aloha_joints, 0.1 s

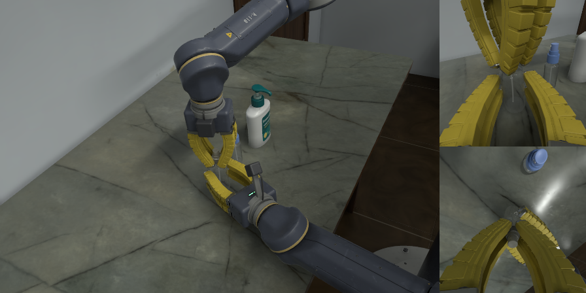R joints 73 -6 -87 55 -138 101 118, 647 124 860, 0 0 -100, -100 -3 0, 4. L joints 17 30 -39 87 -45 14 -109, 649 122 818, 73 -68 -7, -68 -73 0, 36. Camera 458 677 1410, 23 -72 -66, -97 -21 -12
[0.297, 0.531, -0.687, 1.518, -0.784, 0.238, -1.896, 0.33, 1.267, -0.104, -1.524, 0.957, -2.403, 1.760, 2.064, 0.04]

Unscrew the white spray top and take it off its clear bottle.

[0.298, 0.532, -0.689, 1.518, -0.784, 0.238, -1.895, 0.03, 1.294, -0.105, -1.583, 0.955, -2.328, 1.717, 1.699, 0.00]
